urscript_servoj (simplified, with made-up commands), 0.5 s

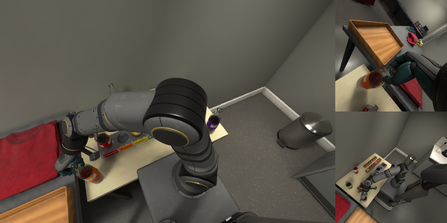R joints -50 10 1 117 49 37 -86, 252 371 194, 0 0 -100, -17 98 0, 19, tips 13 23 104, 18 54 105, 3 55 106. Torso joints 532. Base. Camera 4 130 733, 51 -24 -83, -43 -90 0
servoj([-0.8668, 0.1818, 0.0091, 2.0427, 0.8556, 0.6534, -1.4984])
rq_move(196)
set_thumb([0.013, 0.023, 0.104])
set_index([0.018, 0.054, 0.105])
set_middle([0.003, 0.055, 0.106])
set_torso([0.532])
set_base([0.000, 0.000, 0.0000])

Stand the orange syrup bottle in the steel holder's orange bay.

servoj([-0.8705, 0.0748, -0.0077, 1.9763, 0.7203, 0.7843, -1.3267])
rq_move(245)
set_thumb([0.014, 0.038, 0.099])
set_index([0.017, 0.045, 0.102])
set_middle([0.004, 0.049, 0.104])
